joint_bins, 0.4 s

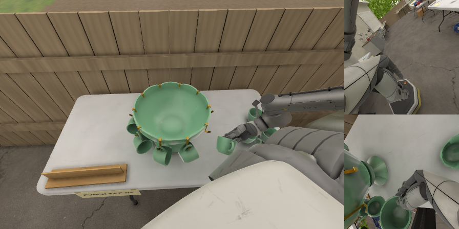R joints -49 84 1 111 145 -41 43, 251 -444 123, 15 98 -12, 32 -16 -93, 0, tips 17 41 134, 26 54 135, 7 57 135, -11 46 60. L joints 96 68 -90 116 127 -105 -137, 484 298 353, 0 0 -100, 93 -37 0, 21, tips 14 -25 134, 16 -76 135, 7 -47 80, -11 -43 71. Torso joints 773. Base. Head -38 50. Camera 115 -49 727, 50 -39 -77, -61 -79 0

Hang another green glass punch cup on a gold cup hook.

147 113 118 123 123 111 200 0 128 128 128 128 129 129 128 128 128 128 128 128 128 128 128 128 128 128 128 50 128 128 128 128 128 128 128 128 128 128 128 128 129 128 128 128 128 128
